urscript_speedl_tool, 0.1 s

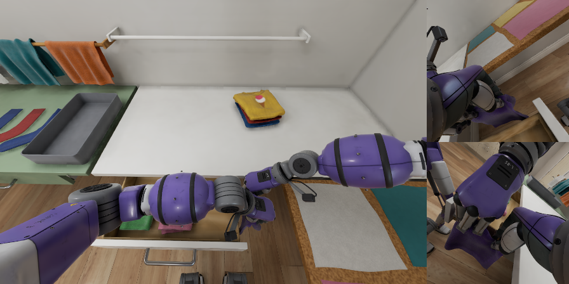R 142 559 200, 0 100 1, -100 0 1, 1, tips 16 34 124, 21 52 126, 3 50 126, -12 47 121. L 140 558 116, 0 100 0, -100 0 -1, 1, tips 14 -35 124, 21 -52 126, 7 -51 126, -12 -48 122. Base. Head 0 52. Camera 1355, 0 78 62, 100 0 0

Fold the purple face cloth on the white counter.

speedl(in_tool([0.000, 0.054, 0.023, 0.09, -0.01, 0.08]), a=5) # right
rq_move(255) # right
set_thumb([0.000, 0.000, 0.000]) # right
set_index([0.000, 0.000, 0.000]) # right
set_middle([0.000, 0.000, 0.000]) # right
set_ring([0.000, 0.000, 0.000]) # right
speedl(in_tool([0.009, 0.051, 0.013, 0.15, 0.03, 0.00]), a=5) # left
rq_move(255) # left
set_thumb([0.000, 0.000, 0.000]) # left
set_index([0.000, 0.000, 0.000]) # left
set_middle([0.000, 0.000, 0.000]) # left
set_ring([0.000, 0.000, 0.000]) # left
set_base([0.000, 0.000, 0.00])
set_head([0.00, 0.00])
